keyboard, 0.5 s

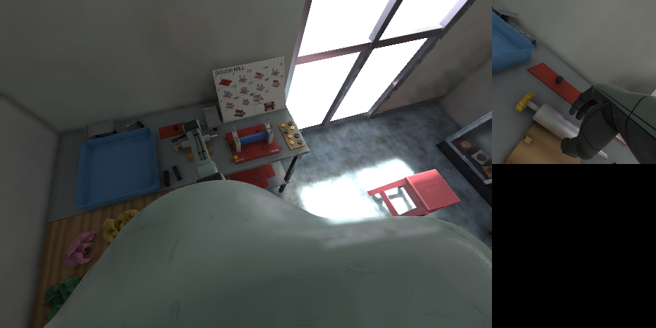R -291 890 617, 0 100 0, -33 0 94, 51, tips 20 21 148, 31 91 150, 8 92 150, -13 49 79. Base. Camera 1751, 0 89 45, 100 0 0

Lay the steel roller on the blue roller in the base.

> f23 x1
